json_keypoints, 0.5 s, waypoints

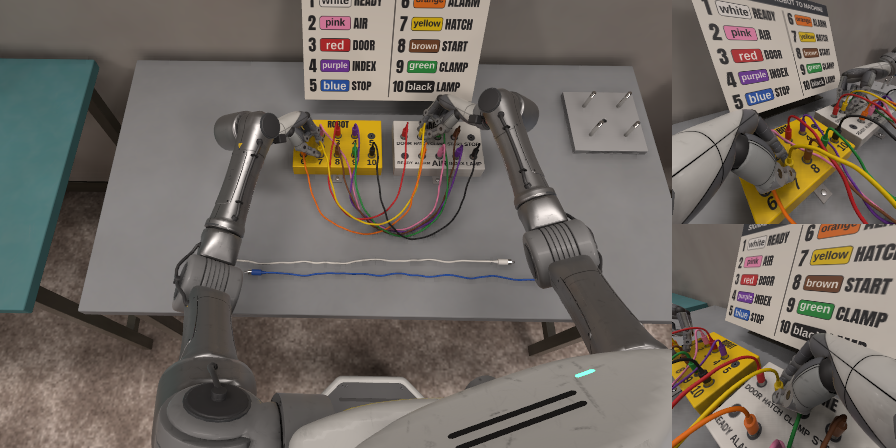R 781 -92 64, -18 56 -81, 95 32 1, 0, tips 17 39 135, 18 62 136, 7 49 67, -11 47 60. L 728 168 64, -18 -55 -81, -95 32 -1, 1, tips 16 -37 135, 17 -61 136, 7 -49 67, -11 -47 60. Base. Camera 107 113 1040, 40 1 -92, 2 -100 0
{"right": {"points": [803.1, -159.8, 160.7, 771.9, -95.7, 63.6, 791.0, -89.2, 63.8], "thumb": [16.6, 39.1, 135.0], "index": [18.0, 62.3, 136.1], "middle": [7.2, 48.6, 67.3], "ring": [-10.7, 47.2, 60.0]}, "left": {"points": [749.7, 234.4, 161.1, 718.0, 171.5, 63.4, 737.9, 164.7, 63.6], "thumb": [16.3, -37.4, 134.5], "index": [17.4, -60.6, 135.8], "middle": [7.0, -48.7, 67.1], "ring": [-10.8, -47.1, 59.6]}, "base": [0.0, 0.0, 0.000]}

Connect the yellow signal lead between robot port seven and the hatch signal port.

{"right": {"points": [803.7, -159.4, 158.0, 771.8, -95.6, 61.0, 790.7, -89.1, 61.1], "thumb": [20.5, 69.4, 121.5], "index": [22.6, 31.5, 121.4], "middle": [7.1, 48.5, 67.6], "ring": [-10.6, 47.2, 60.0]}, "left": {"points": [750.5, 234.7, 158.0, 718.8, 171.7, 60.4, 737.7, 165.2, 60.5], "thumb": [20.4, -67.6, 122.0], "index": [22.5, -32.4, 121.7], "middle": [7.0, -48.9, 68.0], "ring": [-10.8, -47.2, 59.5]}}
